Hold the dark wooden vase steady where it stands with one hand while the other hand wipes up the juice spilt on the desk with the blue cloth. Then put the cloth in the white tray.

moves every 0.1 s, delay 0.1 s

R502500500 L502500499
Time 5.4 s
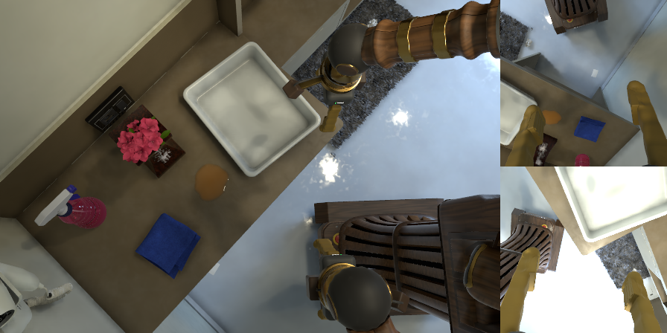C580 R537693316500600500497500600100e598589299 L531680231500600500503500400100e565622163

R502499500
L502501500
R502498500e486512499 L502504500e495513506
Re488514499 L502507500e495517506
Re490517498 L502510500e495520506
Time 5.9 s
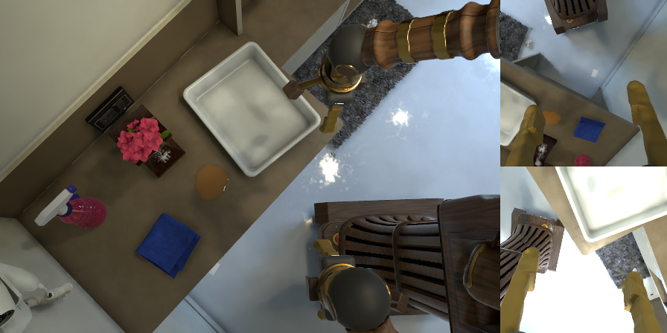C580 R537693316500600500497500600100e598589299 L531681231500600500503500400100e565622162

Re490518498 L502512500e495522506
Re491520498 L502514500e495524506
Re492521498 L502517500e495527506
Re492523497 L502519500e495529506
Re493525497 L502521500e495531506
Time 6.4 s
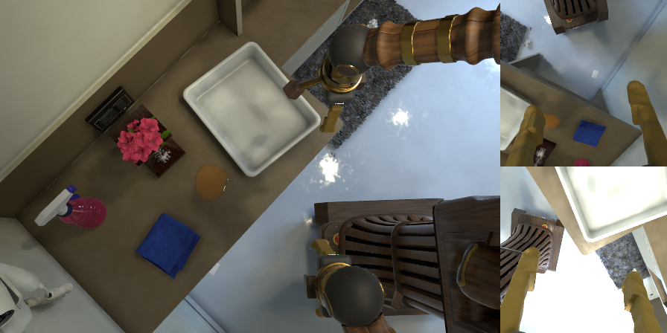C580 R537693316500600500497500600100e601593298 L531687231500600500503500400100e565628163

Re493527497 L502523500e495533506
Re493528497 L502525500e495535506
Re493529497 L502526500e495536506
Re493530498 L502527500e495537506
Re492531498 L502528500e495537505
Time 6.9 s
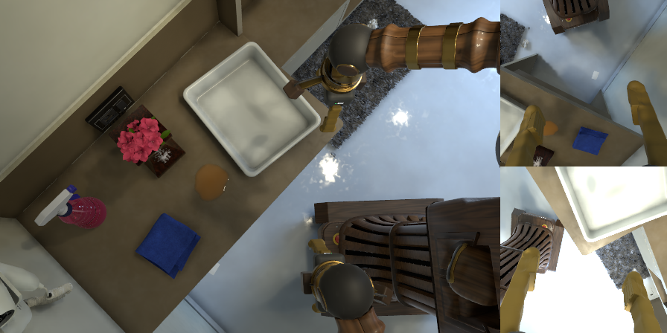C580 R537693316500600500497500600100e606601296 L531697231500600500503500400100e565638163

Re491531498 L502529500e495537505
Re490531498 L502529500e495537505
Re489531499 L502529500e494537505
Re489531499 L502529500e494537505
Re488531499 L502528500e495537505
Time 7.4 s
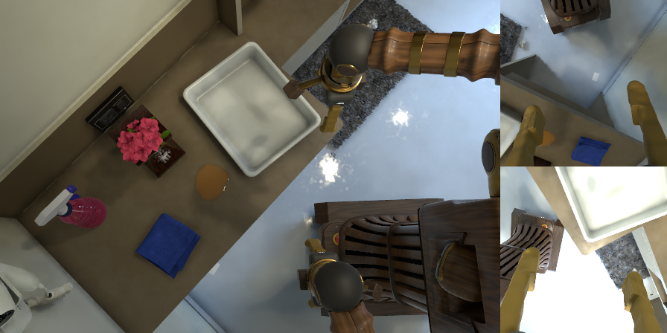C580 R537693316500600500497500600100e610611295 L531709231500600500503500400100e565650163

Re487531499 L502527500e495536505
Re487531500 L501526500e495535505
Re486531500 L501524500e496534505
Re485531500 L502522500e496534506
Re484530500 L502520500e496532505
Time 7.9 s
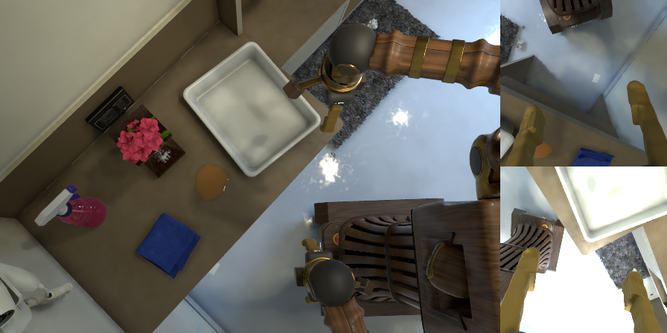C580 R537693316500600500497500600100e613622294 L531720231500600500503500400100e565661163

Re483526501 L502518500e496529505
Re483523501 L502517500e495526505
Re482519501 L502514500e495523505
R502501500e482517501 L502512500e495520505
Re482514502 L502509500e495517505
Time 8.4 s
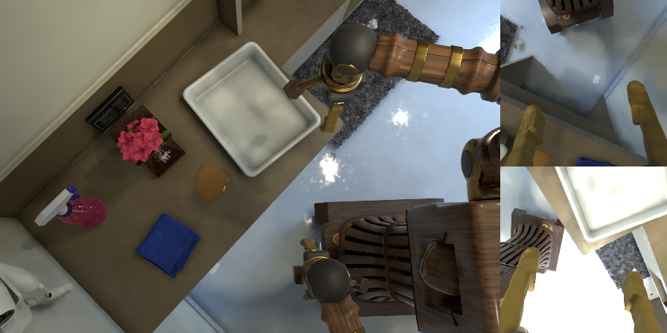C580 R537693316500600500497500600100e614630294 L531728231500600500503500400100e565669163

L501506500
hold
hold
hold
L502500500
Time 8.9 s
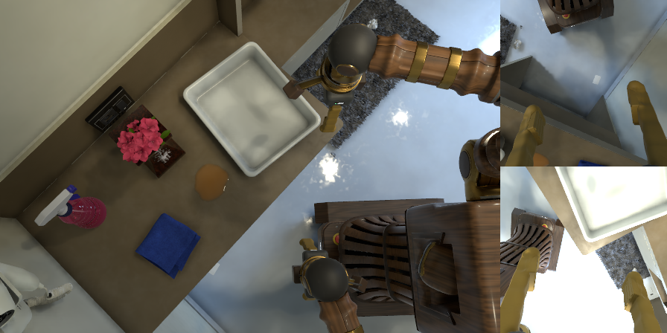C580 R537693316501600500497500600100e614633294 L531730231500600500503500400100e565672163

hold
hold
R494502500499499503500 L495501501505493499500
R486506500498497506500 L486502502510486497496
R475510500497496510500 L477503503516479496500
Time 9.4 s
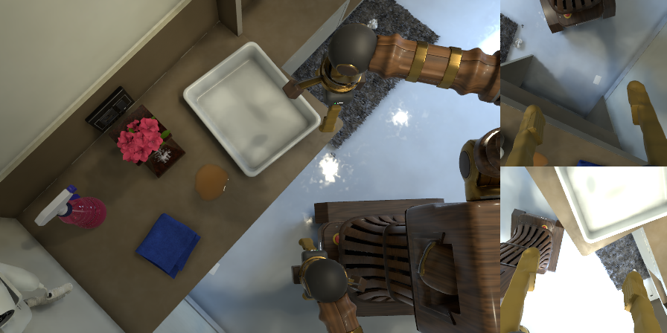C580 R536693316499600499497501600100e614633294 L530730232501600502507502400100e565672163

R468514500496494513500 L471503504519474495497
R464516500496494515500 L469503505521471494500
R462516499496493516500 L468503505522470494500
R460516499496493517500 L467503505522470494500
R460516499495493517500 L466503505522470494496
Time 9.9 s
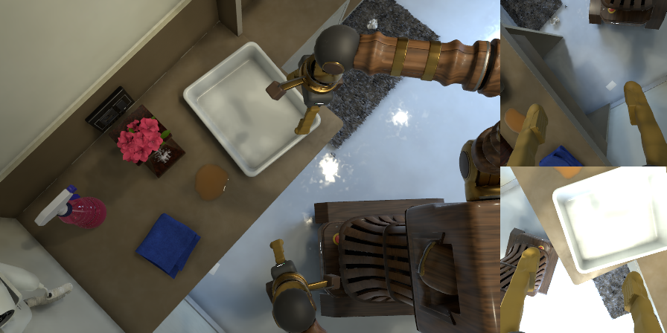C580 R522699316481598493488505599100e610634300 L518731234502595530544526414094e562679156

R460516500495493517500 L466503505522469494500
R460517500495493517500 L466503505522469494497
R460517500495494517500 L466502504522469495500
R460516500495494517500 L466502504522470495500
R461516500495494517500 L466502503522470495500
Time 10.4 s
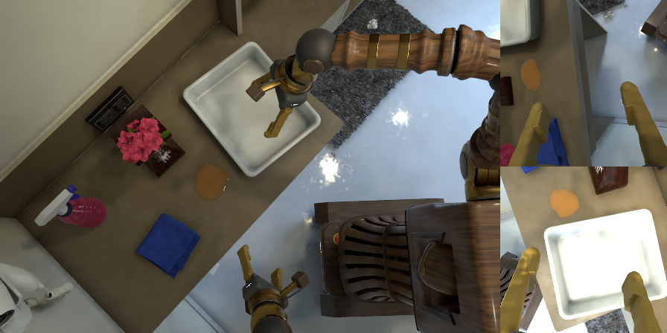C580 R505706316461590484477508597100e604639310 L503733236491582557577542452087e561687148

R461516500496493517500 L466502503522470494496
R461516500496493517500 L465502503522470494500
R461516500495493517500 L466501503522469494497
R461516500495493517500 L466502503522469495500
R461516500495493517500 L466501503522469495500e495511510
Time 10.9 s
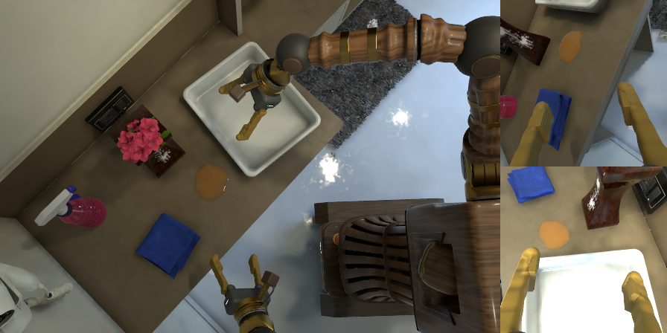C580 R488713315444578473465507594100e597647322 L488734237469563571591541502080e560693144

R461515500495494517500 L467501503522470495500e494506516
R461515500495494517500 L467500503522470495496e494499523
R461515500495494517500 L468501504522470494500e494491534
R462515500495493517500 L469501505522470494500
R465514501495494516500 L469502504521470494500
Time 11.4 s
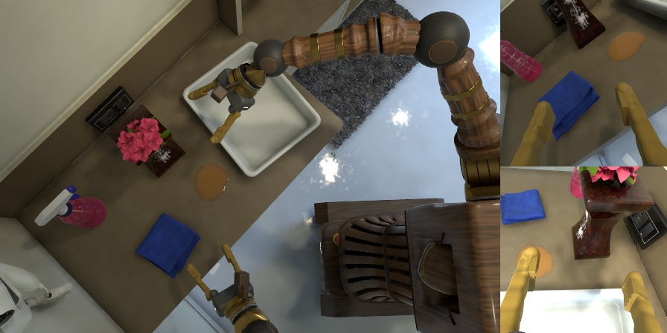C580 R471720315431561462455504589100e587663334 L473736238443545569582524552076e560690148

R470513502496495515500 L469500502520471495496
R477510502497496512500 L473499501517474496500
R483507501498497509500 L479497501514479498500
R491504501498498506500 L488497501508487499500
hold
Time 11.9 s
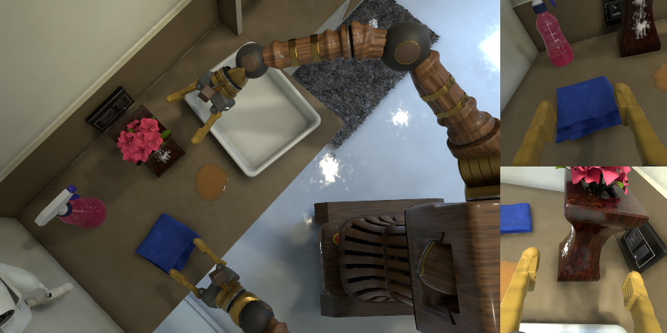C580 R459724315425547454448500586100e579680339 L460737238423533555559501581072e561680171

hold
hold
hold
hold
hold
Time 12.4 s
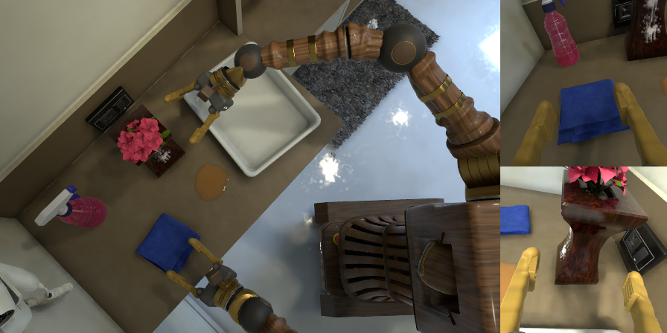C580 R458725315424545453448500585100e578682340 L459736238422533553556500583072e562679175

R504498499 L505498502
hold
hold
hold
hold
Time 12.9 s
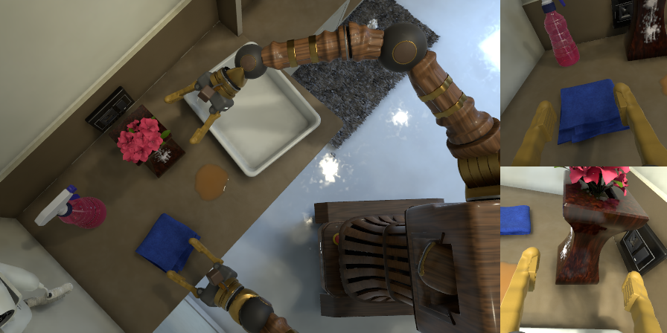C580 R458725315424545453448500585100e578682340 L459736238422533553556500583072e562679175

R495501495501501500500 L498504508e490528506
R487504490 L491511513e486541511
R479508486501502499500 L486518517e483554512
R477510484500502499500 L486522516501501500500e482562509
R478509484 L491523513e485561506
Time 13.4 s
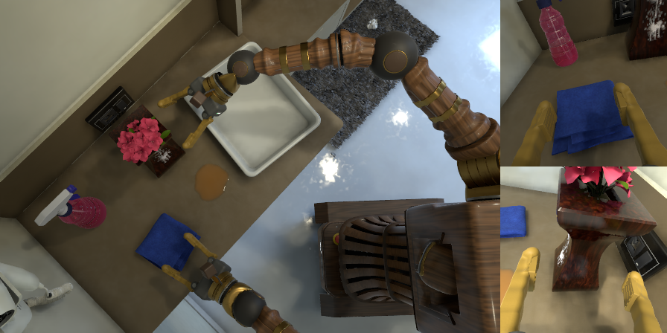C580 R453727312424546455449500586100e574683336 L455740242422533553556500583072e560684178

R481508485500502500500 L496524508e488557503
R484506487 L502522505e491549499
R487505489500501500490 L506518504500500501492
R490504490 L509511503
R493503492500501500475 L510505504500501500483
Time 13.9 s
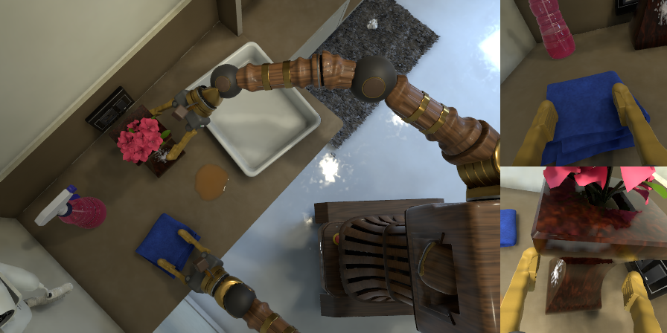C580 R444730307423546456450500587094e565689327 L450750243422533553556500583064e556698180

R498502494 L510502503500501500500
R502500496500501501483 L510501502500501500490
R504500498 L510500502500501500490
R505500499500500500487 L511500503500501500490
L511500502500500500490
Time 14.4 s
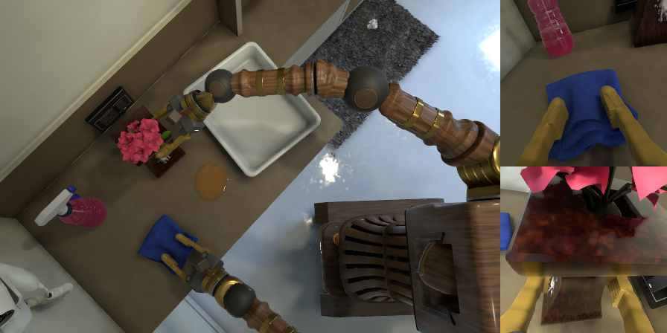C580 R441731305423546456451500587060e562692323 L450751243422532553556500583039e556700180

R506500499501500500490 L511500502500500500490
R506500500501500500490 L511500503500500500490
R506500500501501500490 L511500503500501500490
R505500500501501500490 L511500503500501500490
L511499502500501500491
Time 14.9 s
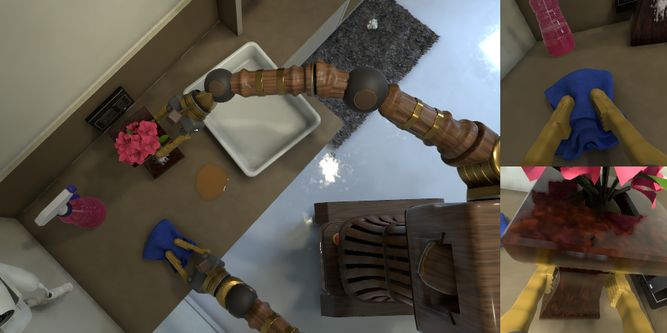C580 R442731305423546455450501587056e562692322 L451751243422532553556500583017e556699180

L511499503500501500492
L510500503500501500493
L509500504500501500493
L509500504500501499493
hold
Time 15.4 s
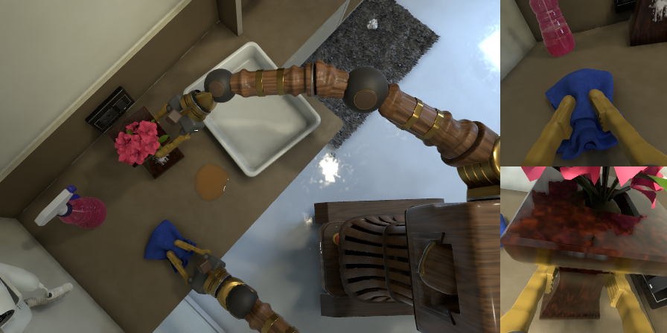C580 R441731305423546456450501587056e562692322 L451751243422532553556500583014e556698179

hold
hold
L511486509
L513473516500501500500
L518464530499504500500
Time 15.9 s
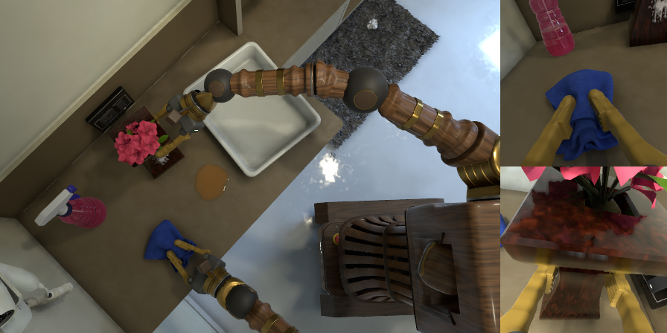C580 R441731305423546456450501587056e562692322 L452750243422533553556499583014e557698179

L523465543499507499500
L528475556499511499500
L531486563499514499500
L530494557499514499500
L526498544499512499500
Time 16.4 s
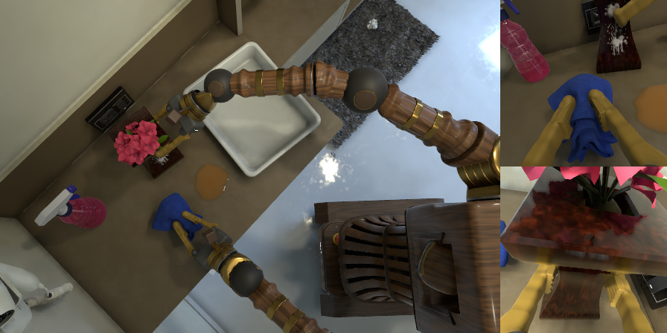C580 R441731305423546456450501587056e562693322 L458740263429535561565500576014e559693186

L520498525
hold
hold
hold
L511497501
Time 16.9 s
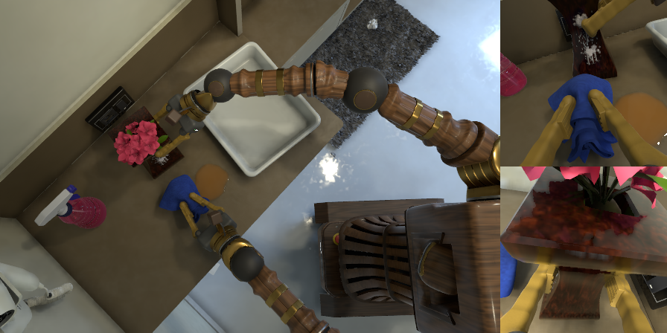C580 R441731305423546456450501587056e562693322 L461740271434536566571500570014e558702188

hold
hold
L511497500
L512497500
hold
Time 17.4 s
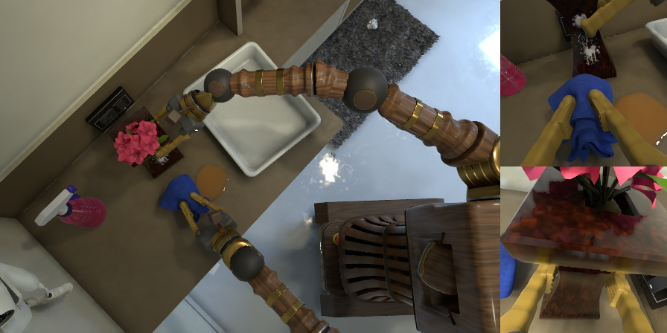C580 R441731305423546456450501587056e562693322 L462740271435536566571500570014e558702188

L512497500
hold
hold
L511498500500501500500
hold
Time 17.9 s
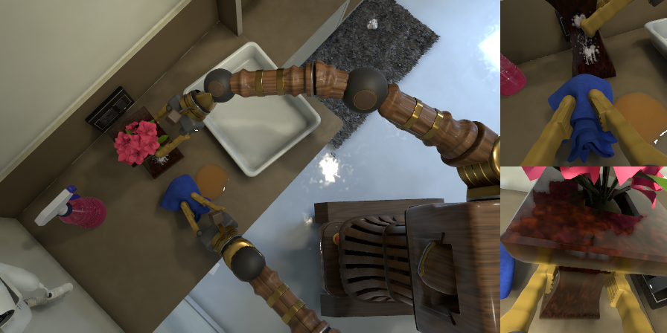C580 R441731305423546456450501587056e562693322 L462740271434536566571500570014e558700187

hold
L510497501
L510497501
hold
hold
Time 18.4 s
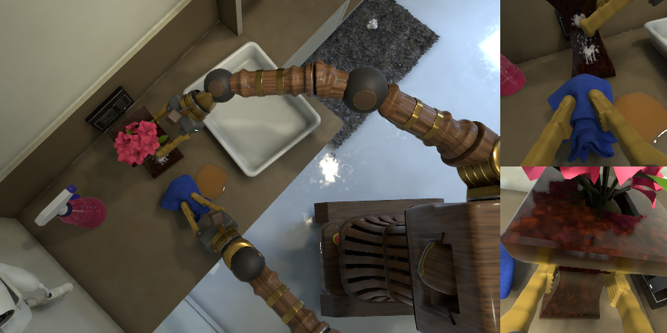C580 R441731305423546456450501587056e562693322 L462740271435536567571500570014e558701187

L511497500e497523496
L511498500500501500500e497526495
Le496531494
L511498498e495532494
Le496534493
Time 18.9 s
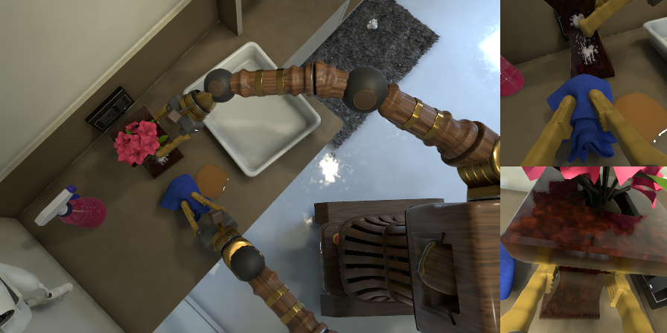C580 R441731305423546456450501587056e562692322 L462740272435537567572500570014e557704186

Re489519486 L510498497e498536495
Le501536497
L509499497e502535501
L511507501e504531506
L513516506e505528513
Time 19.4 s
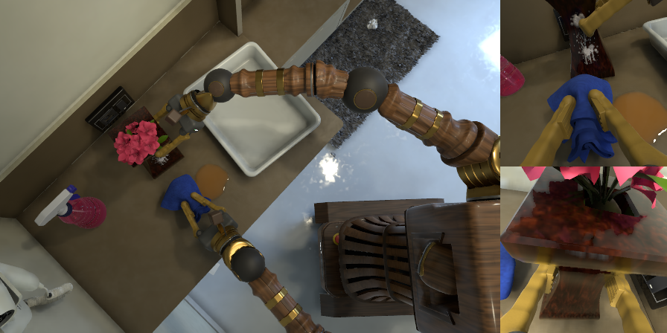C580 R441731305423547456450501587056e562693322 L462740271435537567572499570014e556713183

L515524510e507526516
L517527512
L519523513
L523516515
L525508516
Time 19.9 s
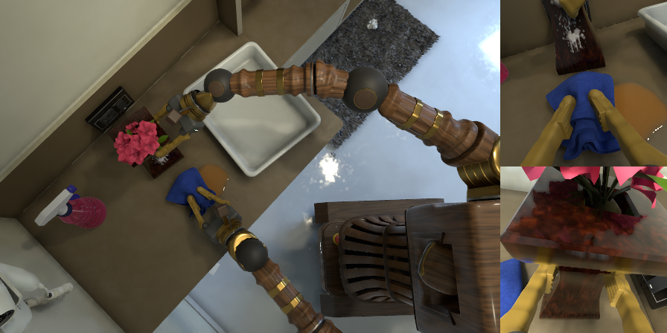C580 R441731305423547456450501587056e562693322 L465750276435536567572500570014e557722187

L527504517
L528503518
L528503518
L528503518
L528503518
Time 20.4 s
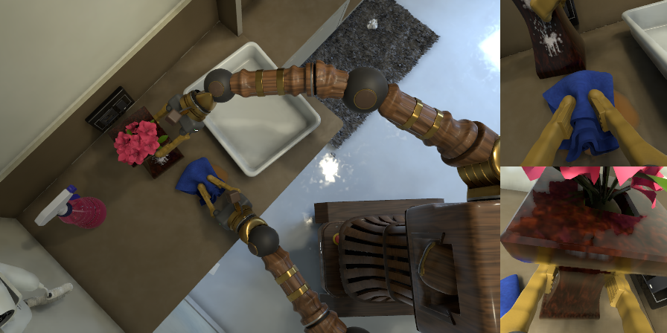C580 R441731305423547456450501587056e562693322 L471751284435536567571500570014e558724190

L528503515500500499500
L528503509
L527503500e499508491
L524503492499501500500e497507484
L514503483e496503481
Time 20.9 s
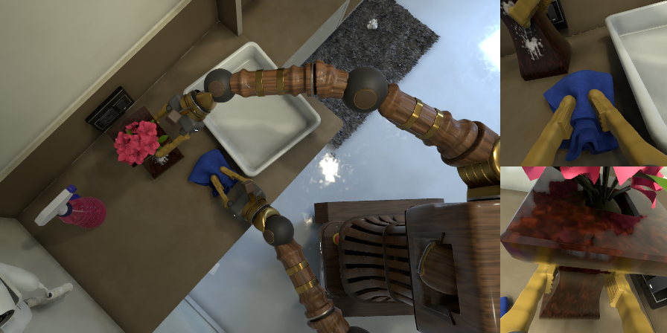C580 R441731305423546456450501587056e562693322 L479751288434535566571500571014e559727189

L502503477e496499483
L490504473e496493487
L483504472
L481504475
L481504479
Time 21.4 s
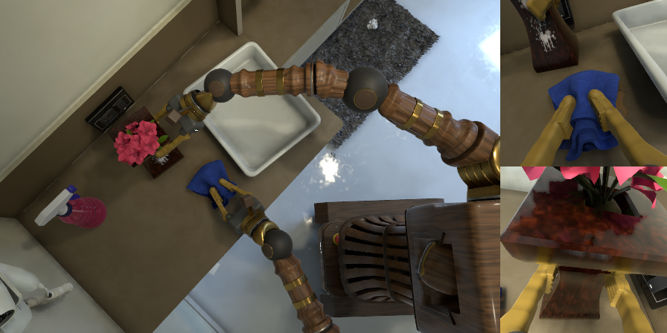C580 R441731305423546456450501587056e562693322 L477751280434535567571500570014e557727181

L484503489499501499500
L488503498
L493501506
L500501510
L509501513
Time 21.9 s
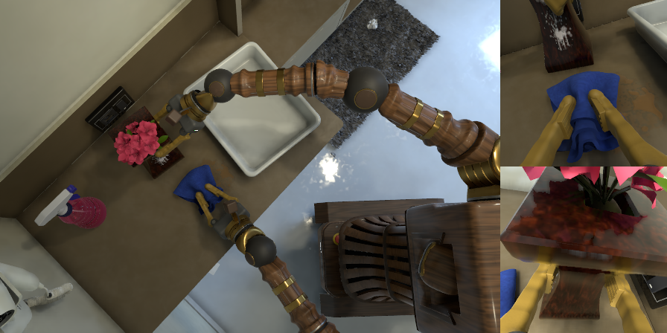C580 R441731305423547456450501587056e562693322 L469751278436536567572499569014e557721185

L518501515
L525502517
L528503517
L529503517500500499500
L528503515
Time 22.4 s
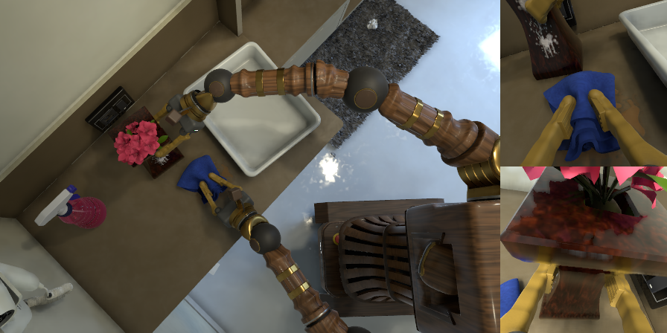C580 R441731305423547456450501587056e562693323 L471751285435536567572500570014e558721191

L527504510
L524503503499500500500e500505497
L517503494e498503493
L509503486e497501490
L499504479e497498489
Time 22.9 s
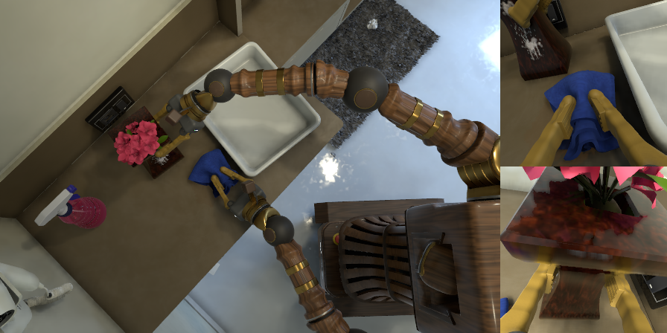C580 R441731305423546456450501587056e562693323 L479751288434536566571500571014e558723189

L490504474e497494491
L484504472499501499500e498490494
L483504473e498488499
L486504479499501499500
L490503488
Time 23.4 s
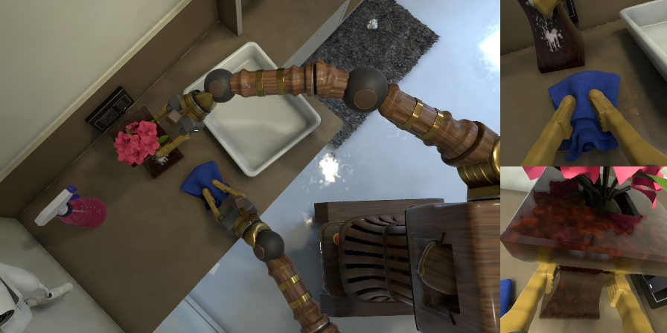C580 R441731305423546456450501587056e562693322 L472751280435536567572500570014e557721183

L495501497499501499500
L499501503
L508501508
L518501512
L525502515e503502510
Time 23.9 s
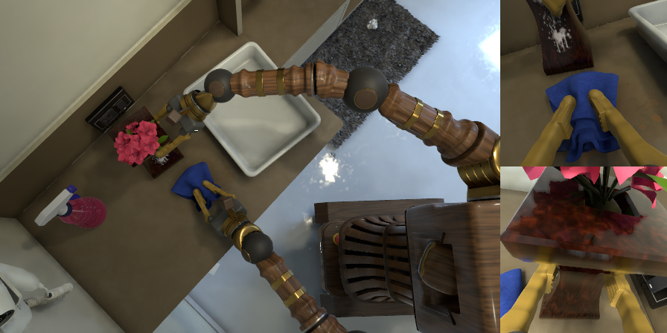C580 R441731305423547456450501587056e562693322 L468751280436537567572499569014e558716190

L529503517500499500500e503503508
L529503516
L529502515
L526495510500500500500
L523485503
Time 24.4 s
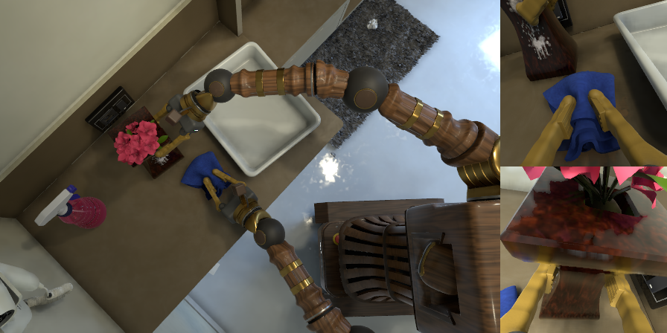C580 R441731305423546456450501587056e562693323 L475751288435537566571500570014e558716192

L520472494
L519462489
L524459496500502501500
L532460508501504501500
L541470525502507502500
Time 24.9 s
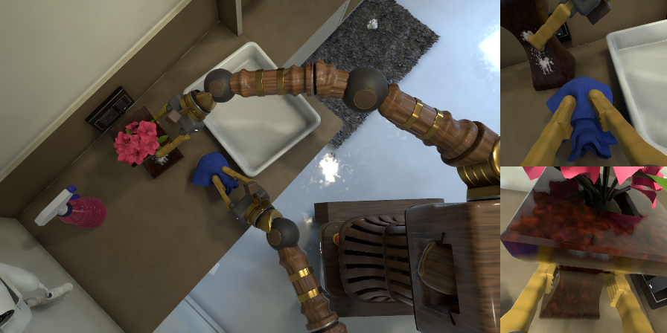C580 R441731305423546456450501587056e562693323 L482738287435536567571500570014e556710185

L546482538503509502500
L550492548503511503500
L550497550504512503500
L544498544504511503500
L536499535503509502500
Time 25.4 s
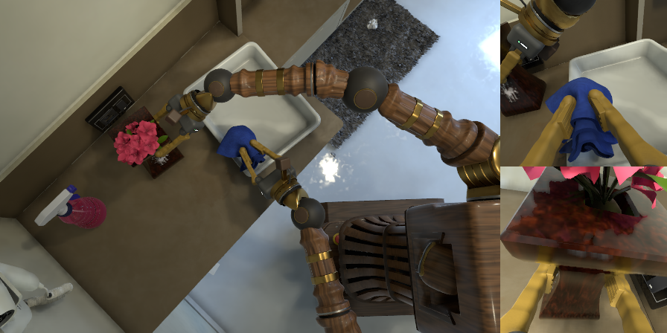C580 R441731305423546456450501587056e562693322 L499731304442530576580500560014e558708190

L524500521502506501500
L514500511501504501500
hold
L504501500
hold
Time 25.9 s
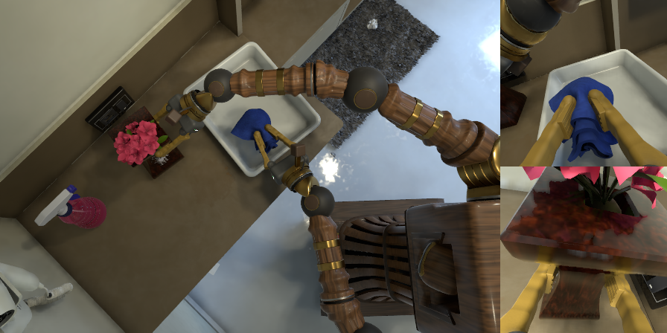C580 R441731305423546456450501587056e562693322 L506731311447527580583500555014e559711195

hold
hold
hold
L502502499
L501502499
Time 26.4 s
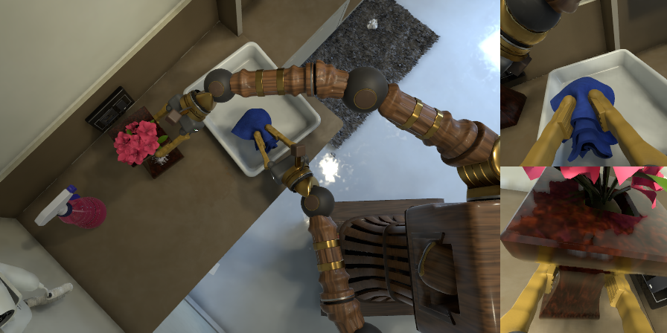C580 R441731305423546456450501587056e562693322 L506731311447527580583500555014e559711195

hold
hold
hold
L493502487498500499500
L482503473497498498500
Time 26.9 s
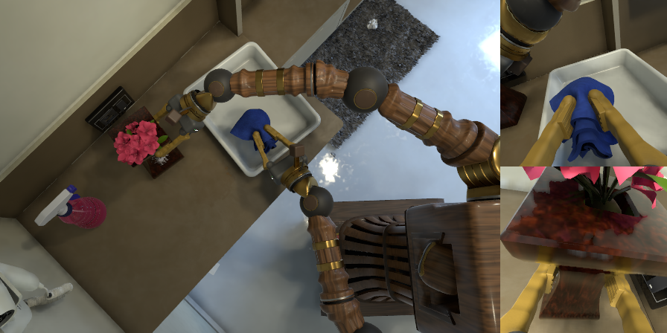C580 R441731305423546456450501587056e562693322 L505731311447527580583500555014e559711195

L469504458496497497500
L462505451496497497500
L460508448496496497500
L462512449496496497500
L472523459496497497500
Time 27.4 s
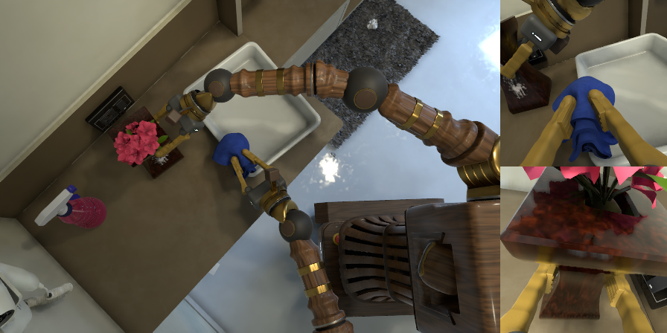C580 R441731305423546456450501587056e562693322 L491732294444533576581500559014e557705186

L483533472
L494541486
L502543494499499499500
L508539496
L514532495
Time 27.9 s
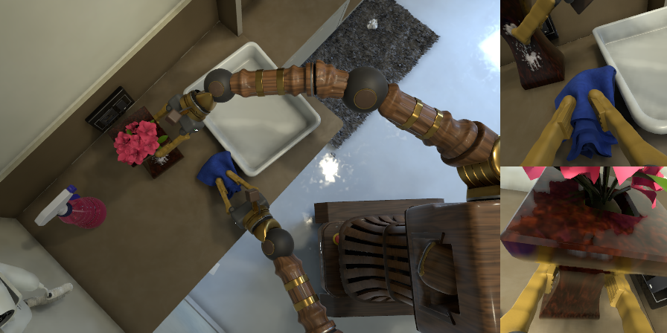C580 R441731305423547456450501587056e562693322 L483745286443536574579500561014e556709182

L519521490
L522511486500500500500
L523506484
L521505485
L511505495
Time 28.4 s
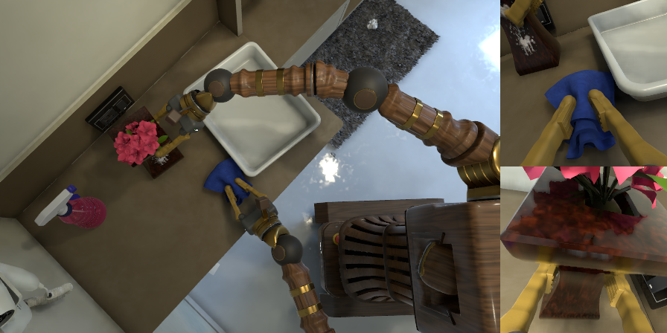C580 R441731305423546456450501587056e562693322 L488751281442535573579500562013e555720174

L500506506
L491506513
L488506513
L488506502
L491504489
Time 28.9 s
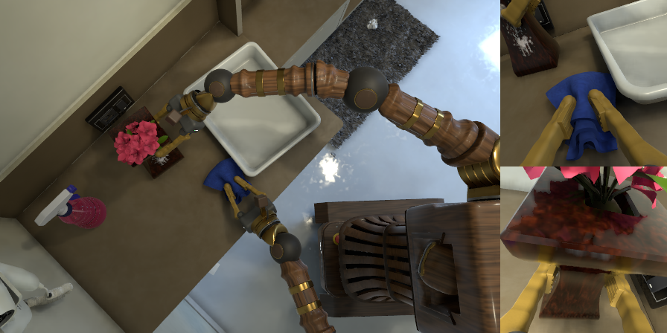C580 R441731305423547456450501587056e562693322 L486751283443536574579500561013e555719176

L495495482
L500485483
L508471491
L514460500
L522457513500501500500
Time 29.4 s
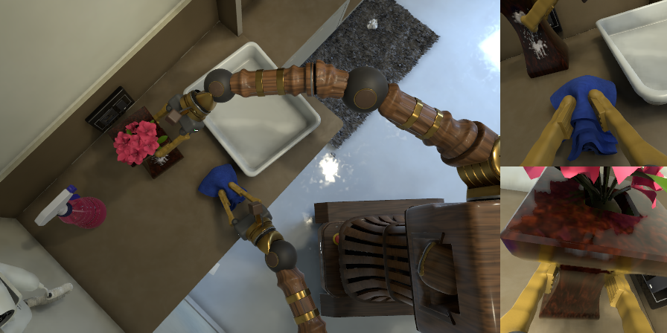C580 R441731305423546456450501587055e562693323 L484745279442536573579500562013e555714173

L528461525501502501500
L534473541502503502500
L537485552503504502500
L538493559504505503500
L537497560504505503500
